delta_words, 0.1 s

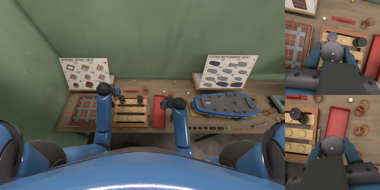R 170 705 369, -13 87 49, 97 0 25, 54. L -199 644 426, 0 87 50, 100 0 0, 55. Base. Head 0 58. Camera 947, 0 85 53, 100 0 0

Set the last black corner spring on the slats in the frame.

R left 5 down 3 near 2 close 10 L right 1 close 9 B500500500
